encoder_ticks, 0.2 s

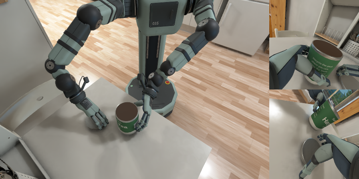R joints 110 22 -34 61 -65 -17 -40, 568 -379 794, 2 -2 -100, 66 75 -1, 81, tips 8 -22 97, 19 106 92, 3 107 94, -18 101 96. L joints 92 -11 53 66 4 38 24, 614 -222 839, 30 -88 -38, -95 -32 1, 81, tips 12 19 99, 18 -98 99, 3 -98 100, -10 -96 99. Torso joints 628. Camera 912 -220 1372, -64 4 -77, 10 99 -3
3300,2303,1658,2738,1306,1855,1596,81,8,-22,97,19,106,92,3,107,94,-18,101,96,3092,1921,2653,2797,2095,2477,2322,81,12,19,99,18,-98,99,3,-98,100,-10,-96,99,628

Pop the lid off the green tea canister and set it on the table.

3346,2294,1641,2757,1293,1832,1608,81,13,-31,90,18,110,90,3,111,91,-12,109,90,3132,1977,2652,2897,2090,2510,2326,81,11,27,93,18,-106,93,3,-108,93,-10,-105,93,629
